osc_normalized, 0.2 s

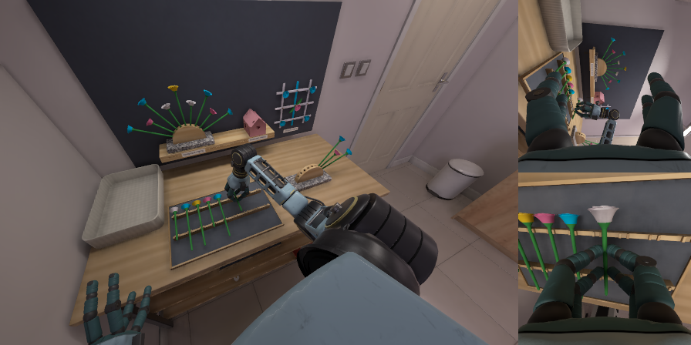R 499 -335 77, 16 15 -98, -38 -90 -20, 2, tips 18 -9 132, 19 10 132, -19 11 131, -19 -8 131. L 398 71 197, 89 -46 6, -2 8 100, 112, tips 19 66 131, 19 -66 131, -19 -66 131, -19 66 131. Base. Head -47 43. Camera 109 -61 652, 49 -53 -69, -73 -68 0

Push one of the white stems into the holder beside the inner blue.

[-0.032, -0.226, 0.105, -0.067, -0.207, -0.012, 1.00, 0.000, 0.000, 0.000, 0.000, 0.000, 0.000, 0.000, 0.000, 0.000, 0.000, 0.000, 0.000, 0.000, 0.000, 0.000, 0.000, 0.000, 0.000, -1.00, 0.000, 0.000, 0.000, 0.000, 0.000, 0.000, 0.000, 0.000, 0.000, 0.000, 0.000, 0.000, 0.000, 0.000, 0.000, 0.000, 0.000]
